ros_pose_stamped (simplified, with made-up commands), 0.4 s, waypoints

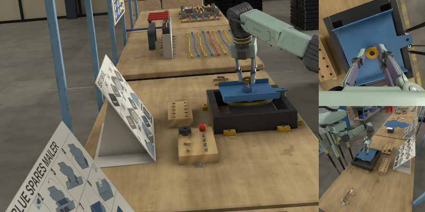R 601 -88 150, -10 -30 -95, -95 31 0, 33. Base. Camera 856 1699 614, 4 -96 -29, -100 -1 -9
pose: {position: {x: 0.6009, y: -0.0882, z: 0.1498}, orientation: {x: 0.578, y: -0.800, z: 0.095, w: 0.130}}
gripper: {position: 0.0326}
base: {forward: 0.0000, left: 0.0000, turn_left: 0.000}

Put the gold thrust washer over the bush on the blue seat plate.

pose: {position: {x: 0.5998, y: -0.0919, z: 0.1497}, orientation: {x: 0.585, y: -0.809, z: 0.033, w: 0.046}}
gripper: {position: 0.0002}
